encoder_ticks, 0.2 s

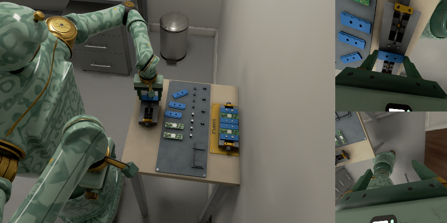R joints 136 54 -95 125 -99 120 -148, 348 -212 1155, 0 0 -100, 0 -100 0, 110. L joints 72 58 -76 130 111 -113 21, 372 236 900, 0 1 -100, -100 -7 0, 69. Torso joints 306. Base. Camera 525 -419 1804, -6 55 -83, 99 13 1
3596,2657,962,3472,927,3418,359,110,2870,2713,1179,3523,3305,766,2281,69,306,0,0,2048

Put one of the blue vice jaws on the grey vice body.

3596,2657,962,3472,927,3418,360,110,2864,2715,1178,3523,3299,769,2278,64,306,0,0,2048
